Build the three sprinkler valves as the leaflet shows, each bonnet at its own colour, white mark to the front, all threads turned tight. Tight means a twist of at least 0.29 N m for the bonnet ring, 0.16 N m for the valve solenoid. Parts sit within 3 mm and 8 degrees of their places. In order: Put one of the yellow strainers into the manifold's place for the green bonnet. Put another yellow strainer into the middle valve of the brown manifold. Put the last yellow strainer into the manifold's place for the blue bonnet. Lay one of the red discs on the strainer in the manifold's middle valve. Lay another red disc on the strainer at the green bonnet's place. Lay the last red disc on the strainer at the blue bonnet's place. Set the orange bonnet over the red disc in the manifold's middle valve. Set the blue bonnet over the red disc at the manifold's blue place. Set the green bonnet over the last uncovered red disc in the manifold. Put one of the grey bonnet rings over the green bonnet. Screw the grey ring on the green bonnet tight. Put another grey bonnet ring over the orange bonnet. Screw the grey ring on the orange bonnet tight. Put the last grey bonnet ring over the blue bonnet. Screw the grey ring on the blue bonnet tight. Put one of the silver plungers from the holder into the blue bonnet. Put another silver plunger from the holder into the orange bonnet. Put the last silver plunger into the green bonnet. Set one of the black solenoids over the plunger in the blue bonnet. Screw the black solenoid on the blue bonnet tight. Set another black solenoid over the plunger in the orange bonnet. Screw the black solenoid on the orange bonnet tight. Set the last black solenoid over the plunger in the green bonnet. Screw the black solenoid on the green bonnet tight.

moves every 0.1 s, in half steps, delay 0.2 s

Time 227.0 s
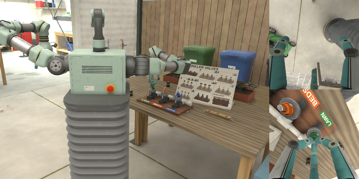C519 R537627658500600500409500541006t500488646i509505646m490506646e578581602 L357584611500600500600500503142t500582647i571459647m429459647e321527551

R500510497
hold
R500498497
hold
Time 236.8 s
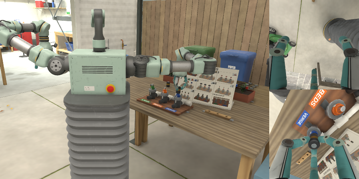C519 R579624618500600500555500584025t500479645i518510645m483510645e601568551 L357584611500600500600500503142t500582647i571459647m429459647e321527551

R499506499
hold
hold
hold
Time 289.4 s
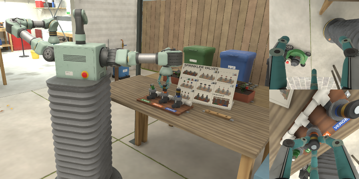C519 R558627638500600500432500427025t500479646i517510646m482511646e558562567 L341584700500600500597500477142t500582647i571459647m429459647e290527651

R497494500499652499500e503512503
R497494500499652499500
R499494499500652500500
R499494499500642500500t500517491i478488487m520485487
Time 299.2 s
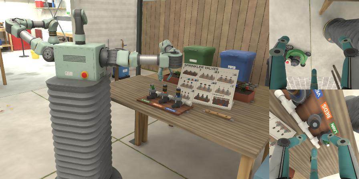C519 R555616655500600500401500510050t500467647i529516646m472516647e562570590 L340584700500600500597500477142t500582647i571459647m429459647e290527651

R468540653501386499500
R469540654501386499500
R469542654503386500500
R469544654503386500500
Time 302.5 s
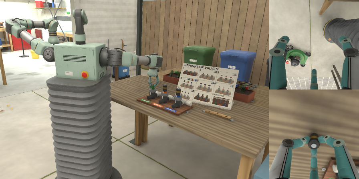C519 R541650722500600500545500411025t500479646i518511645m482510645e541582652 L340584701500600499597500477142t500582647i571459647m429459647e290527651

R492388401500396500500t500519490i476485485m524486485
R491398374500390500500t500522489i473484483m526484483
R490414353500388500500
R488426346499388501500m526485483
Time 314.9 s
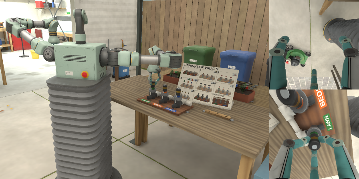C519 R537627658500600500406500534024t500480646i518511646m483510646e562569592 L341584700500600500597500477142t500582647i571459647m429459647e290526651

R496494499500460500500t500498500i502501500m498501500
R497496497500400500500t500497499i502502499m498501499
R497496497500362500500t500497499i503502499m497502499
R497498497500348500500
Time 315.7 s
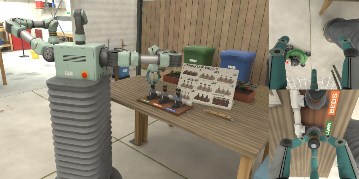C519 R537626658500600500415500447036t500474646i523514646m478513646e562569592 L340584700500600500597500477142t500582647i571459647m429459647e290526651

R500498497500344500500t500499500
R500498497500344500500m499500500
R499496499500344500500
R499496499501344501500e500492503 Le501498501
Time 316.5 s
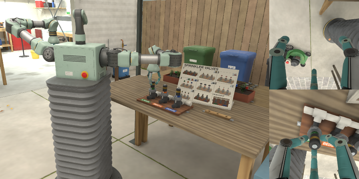C519 R537626658500600500570500429039t500473646i524514647m477514646e562568592 L340584700500600500597500477142t500582647i571459647m429459647e290526651

R499498499500344500500
R500498497501344501500
R499498499501344501500
R500498497501348501500
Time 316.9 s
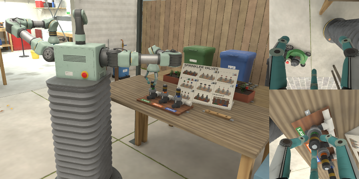C519 R537626658500600500599500510039t500473646i524514647m477514646e562568592 L340584700500600500597500477142t500582647i571459647m429459647e290526651

R499498499500366500500
R499498499500392500500t500504500i496498499m503498500
R499496499500428500500i495497499m504498500
R499496499500456500500t500504500i495497500m504498500
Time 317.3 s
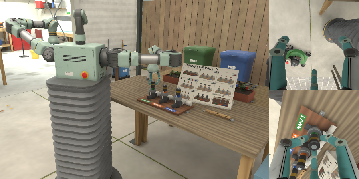C519 R537626658500600500562500578038t500473646i524513647m477514646e562568592 L340584700500600500597500477142t500582647i571459647m429459647e290526651

Rt500504500i496498500m504498500
Rt500504500i496498500m499500500
Rt500499500i498499500m501500500
Rt500508496i489493494m513493494
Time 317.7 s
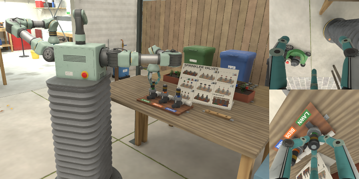C519 R537626658500600500546500589029t500478647i519511647m479512647e562567592 L340584700500600500597500477142t500582647i571459647m429459647e290526651

Rt500516492i480489488m523487488
Rt500515493i482490489m520489489
Rt500516493i480489489m522488488
hold
R500498497
Ri480490489
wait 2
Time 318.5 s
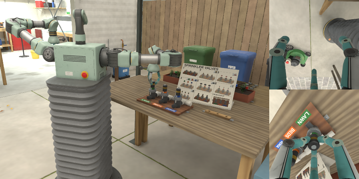C519 R537626658500600500546500589026t500479646i517509646m480511646e562568592 L340584700500600500597500477142t500582647i571459647m429459647e290526651

R500498497500548500500e499496501
R500498497500596500500
R499498499500636500500
R500498497500648500500
R500498497500652500500
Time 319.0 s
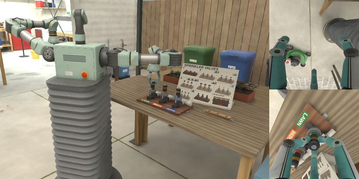C519 R537626658500600500571500571026t500480646i517509646m481512646e562567592 L340584700500600500597500477142t500582647i571459647m429459647e290526651

R499498496500652500500t500517491i477488486m524485485
R499498496500652500500t500516492i478489487m522486486
R497498497499652499500t500518491i475488485m525484484
R497498497499652499500t500520489i473486482m527483481
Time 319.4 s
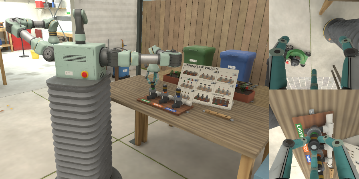C519 R537626658500600500600500492025t500480645i517509646m481512646e562568592 L340584700500600500597500477142t500582647i571459647m429459647e290526651

R496498496499652499500t500522489i471486481m528482481e500496506 Le504498501
R496498496500652500500t500521489 Le501504504
R496498496500652500500
R496498496500652500500
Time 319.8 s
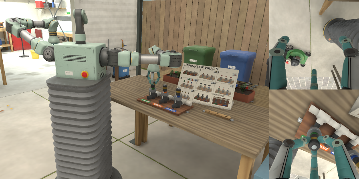C519 R537627658500600500557500418025t500480645i517509646m481512646e562568592 L341584700500600500597500477142t500582647i571459647m429459647e290526651

R494498497500652500500
R494498497500652500500
R494498497500652500500
R493498499500652500500
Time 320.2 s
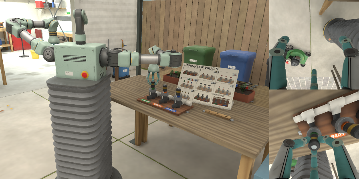C519 R537627658500600500474500404025t500480645i517509646m481511646e562568592 L341584700500600500597500477142t500582647i571459647m429459647e290527651

R494498500500652500500
R494498500500652500500
R494498500500650500500
R494498500500650500500
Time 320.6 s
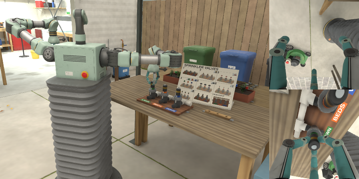C519 R537627657500600500409500459025t500480645i517509646m481511646e562569592 L341584700500600500597500477142t500582647i571459647m429459647e290527651

R496498501500642500500t500516492i477490487m522486487
R496498501500598500500t500506498i492496497m508495497
R496498501501538501500t500499500i501500500m500501500
R499498501501460501500t500498500i502501500m498501500
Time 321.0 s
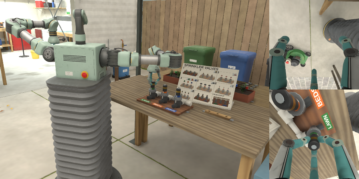C519 R537627657500600500409500541025t500479645i517509646m481511646e562570592 L341584700500600500597500477142t500582647i571459647m429459647e290527651

R500498500501400501500t500498500i502502500m497502500e501494501
R499498499500362500500t500498500i502502500
R499498499500348500500
R499498499501344499500
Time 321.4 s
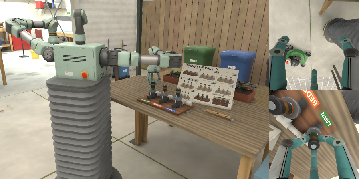C519 R537627658500600500402500520031t500476646i520511646m479512646e562569592 L340584700500600500597500477142t500582647i571459647m429459647e290526651

R499498499501344501500i501501500
R500496497501344501500i502501500
R500496497500346500500
R500498497500344500500i501501500
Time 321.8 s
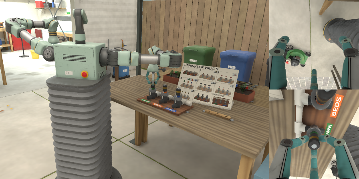C519 R537627658500600500423500436034t500475646i522512646m478513646e562569592 L340584700500600500597500477142t500582647i571459647m429459647e290526651

R500498497500344500500t500499500i501501500m499501500
R499498499500344500500t500498500i501501500
R499496499501346501500i501501500e500492500 Le504498501
R499498499501346501500
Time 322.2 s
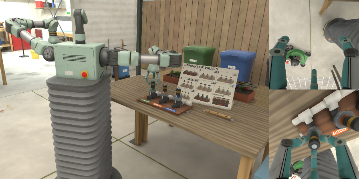C519 R537627658500600499501499400036t500474646i523513646m477513646e562569592 L340584700500600500597500477142t500582647i571459647m429459647e290526651

R500498497501344501500m499500500
R500498497500344500500
R500496497500344500500
R500496497500344500500
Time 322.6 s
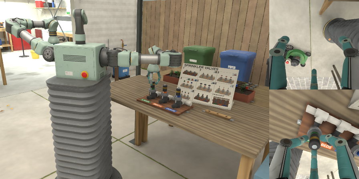C519 R537627658500600500579500438038t500473646i524513646m476514646e562568592 L340584700500600500597500477142t500582647i571459647m429459647e290526651

R500498497501344501500
R500498497501344501500
R500498497501348501500
R499498499500368500500
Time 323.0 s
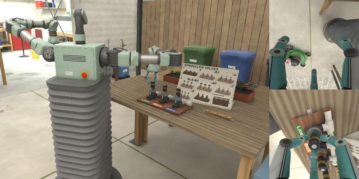C519 R537627658500600500597500523039t500473646i524513646m476514646e562568592 L340584700500600500597500477142t500582647i571459647m429459647e290526651

R499498499500392500500t500503500i497498500m503498500
R499498499500428500500t500509500i496498500m509495500
R500498497500456500500t500504500i496498500m504498500
R500498497500480500500t500504500i496498500m504498500
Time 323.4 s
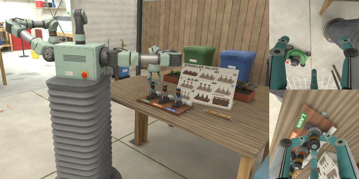C519 R537627658500600500556500583036t500474646i523513646m477513646e562568592 L340584700500600500597500477142t500582647i571459647m429459647e290526651

Rt500498500i496498500m500501500
Rt500504499i495497498m506497498
Rt500513494i484491491m518490491
Rt500518492i478488487m523487487
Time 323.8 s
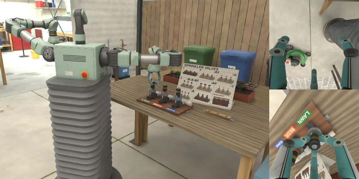C519 R537627658500600500544500590029t500477647i520512647m480511647e562568592 L340584700500600500597500477142t500582647i571459647m429459647e290526651

R499496499i479488488
R499496499500522500500i479488488m522488487
R499494499501564499500t500517492i478488487
R499496499501602499500m523488486e500494503 Le503500503
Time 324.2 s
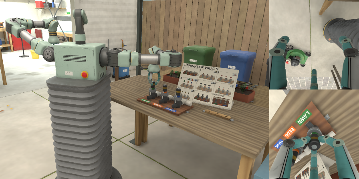C519 R537627657500600499545501590025t500480646i519510646m482510646e562568592 L340584700500600500597500477142t500582647i571459647m429459647e290526651

R499494499501626499500t500518491i477488486m523487486
R499494499500632500500i476488486m524487485
R499494499500634500500i475488485
R499494499500634500500t500519490m525486484
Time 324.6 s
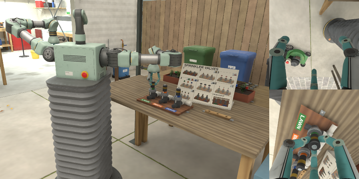C519 R537627657500600500585500552025t500480646i519510646m483510646e562567592 L340584700500600500597500477142t500582647i571459647m429459647e290527651

R500494500500634500500i474487484
R500494497501634499500t500520490
R500494497501634499500t500521489i472486483m527485482
R500494497501634499500t500522488i471486481m529484480
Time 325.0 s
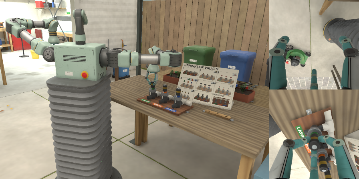C519 R537627658500600500598500478025t500480646i519510646m482510646e562568592 L340584700500600500597500477142t500582647i571459647m429459647e290526651

R500494497500634500500
R500494497500634500500
R500494497500634500500
R500494497499634499500
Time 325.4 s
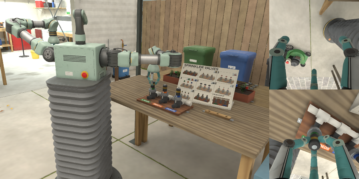C519 R537627658500600500555500416024t500480646i519510646m482510646e562568592 L340584701500600500597500477142t500582647i571459647m429459647e290526651

R500494497499636499500
R500494497499636499500e501498507
R499494496500634500500
R499494496500634500500
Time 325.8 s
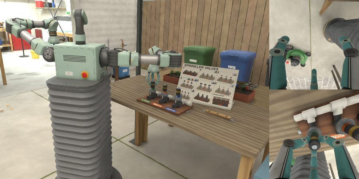C519 R537627658500600500481500402024t500480646i518510646m482510646e562569592 L340584700500600500597500477142t500582647i571459647m429459647e290526651

R499494496500634500500
R499494496500634500500
R499494496499634499500
R499494496500622500500
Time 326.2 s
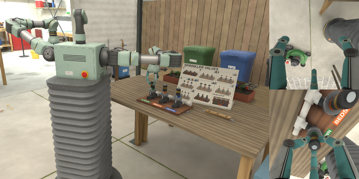C519 R537627658500600500418500443024t500481645i518510646m482510646e562569591 L341584700500600500597500477142t500582647i571459647m429459647e290526651

R497494497500604500500
R497494497500582500500
R497494497499566501500
R497494497499556501500
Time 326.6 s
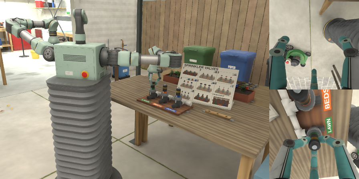C519 R537628658500600501400500508024t500481645i519510646m483510646e562570591 L341584700500600500597500477142t500582647i571459647m429459647e290526651

R497494497499550501500i470488481
R496494496500542500500
R496494496500530500500i468490481m526482481
R497496497500490500500
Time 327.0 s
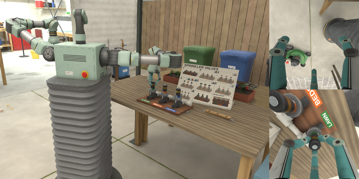C519 R537628658500600500408500539024t500481645i520509646m485512646e562570592 L341584700500600500597500477142t500582647i571459647m429459647e290526651

Rm524480481
hold
hold
hold
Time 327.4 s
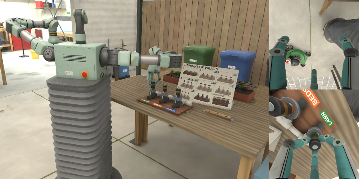C519 R537628658500600500408500538024t500481645i519510646m484511646e562570592 L341584700500600500597500477142t500582647i571459647m429459647e290526651

Rt500513494i480492490m517488490
Rt500502499i496499499m503498499
Rt500499500i501501500m499500500
Rt500498500i502501500m498501500
Rt500497500i502502500m498501500
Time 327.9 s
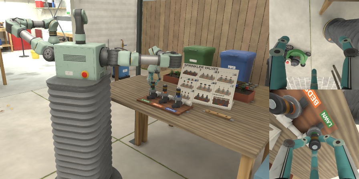C519 R537627658500600500407500537026t500480646i520510646m483511646e562570592 L341584700500600500597500477142t500582647i571459647m429459647e290526651

Rt500495500i503503500m495503500
Rt500494500i503503500m494502500
Ri502502500
Rt500498501
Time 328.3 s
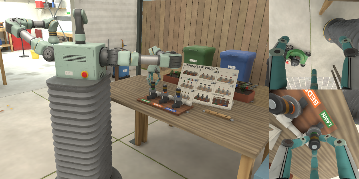C519 R537627658500600500407500537034t500475646i523512646m479513646e562570592 L340584700500600500597500477142t500582647i571459647m429459647e290526651

hold
R499492499t500492500i506504500m493504500
R499476499t500488500i510506500m490506500
R499448499
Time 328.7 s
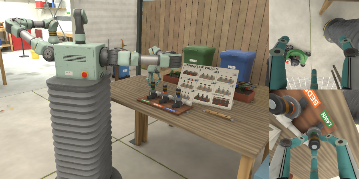C519 R537627658500600500407500538042t500471647i525514646m474515646e562570592 L340584700500600500597500477142t500582647i571459647m429459647e290526651

R499414499
R494390494
R486378486i501501500
R476386476
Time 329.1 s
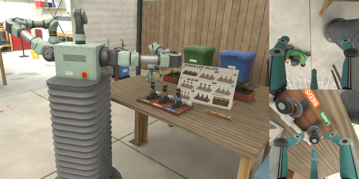C519 R537616658500600500407500538063t500460646i534519647m466520646e562568593 L340584700500600500597500477142t500582647i571459647m429459647e290526651

R469408469
R468436467
R472462472
R480478480
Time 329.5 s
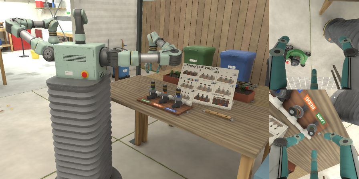C519 R533600654500600501407500538064t500460646i534520647m465520646e562564594 L340584700500600500597500477142t500582647i571459647m429459647e290526651

R489490489
hold
hold
hold
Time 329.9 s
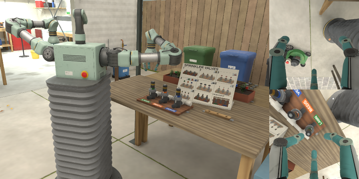C519 R530597651500600500407500538064t500460646i534520647m465520646e562564594 L340584700500600500597500477142t500582647i571459647m429459647e290526651

hold
hold
R500498497
hold
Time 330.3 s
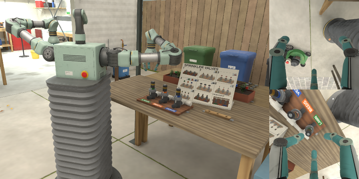C519 R530597651500600500407500538064t500460646i534520647m465520646e562564594 L340584700500600500597500477142t500582647i571459647m429459647e290526651

hold
hold
hold
hold
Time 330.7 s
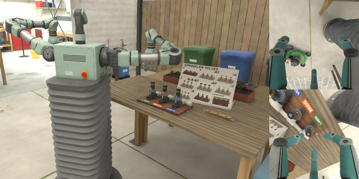C519 R531597651500600500407500538064t500460646i534520647m465520646e562564594 L340584700500600500597500477142t500582647i571459647m429459647e290526651

done
